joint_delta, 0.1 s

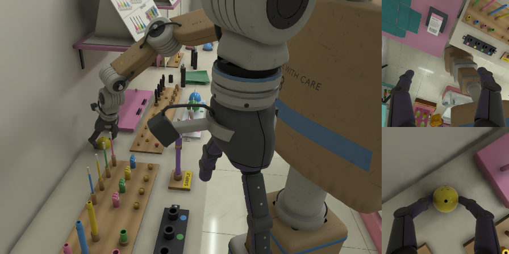R joints 71 40 -121 47 -42 -6 -102, 459 -559 17, 19 -32 -93, -87 -50 0, 48, tips 0 -32 146, 0 33 146. L joints 135 29 -107 111 -83 38 -102, 342 224 409, 0 0 -100, 0 -100 0, 126, tips 0 75 146, 0 -74 147. Torso joints 626. Base. Camera 471 448 677, -29 -81 -52, -95 32 3

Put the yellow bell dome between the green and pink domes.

R519523503549487478508485t500511498i500485497 L500500500500500500500500 B500500500
